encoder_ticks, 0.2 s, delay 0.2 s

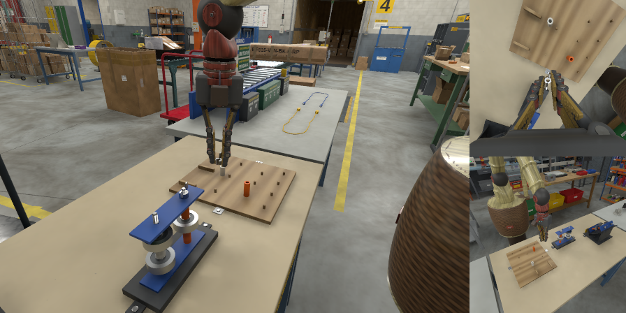R joints -28 19 33 89 0 37 -110, 537 271 137, 2 0 -100, -66 -75 -1, 13. Torso joints 329. Base. Camera 145 611 396, 63 -63 -45, -70 -72 3
1726,2264,2429,3062,2043,2473,792,13,329,0,0,2048

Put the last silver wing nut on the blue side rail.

1630,2246,2391,3043,2046,2553,1025,9,329,0,0,2048
